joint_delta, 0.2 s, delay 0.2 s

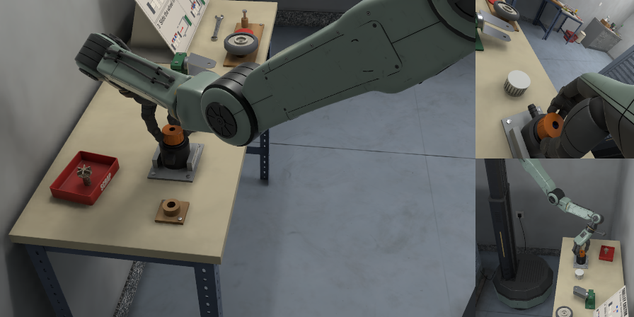R joints 33 42 48 -35 -103 110, 523 -434 932, 0 0 -100, -84 -55 0, 40, tips 19 25 148, 31 84 150, 8 84 150, -13 52 68. Torso joints 766. Camera 253 468 1657, 10 -74 -66, -99 -11 -3

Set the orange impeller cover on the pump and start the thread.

R498465566485516422505t500497500i500504500m500504500r500500500
